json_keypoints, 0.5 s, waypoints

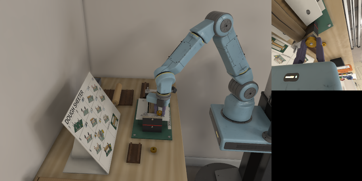R 482 196 125, 0 -1 -100, -93 37 0, 27. Base. Camera 521 1126 783, 8 -86 -50, -100 -9 -1
{"arm": {"points": [481.5, 196.7, 245.2, 503.4, 187.1, 125.2, 459.7, 204.3, 125.1]}, "base": [0.0, 0.0, 0.000]}

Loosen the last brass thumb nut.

{"arm": {"points": [485.1, 181.5, 243.2, 499.7, 192.8, 123.0, 470.3, 167.2, 123.4]}}
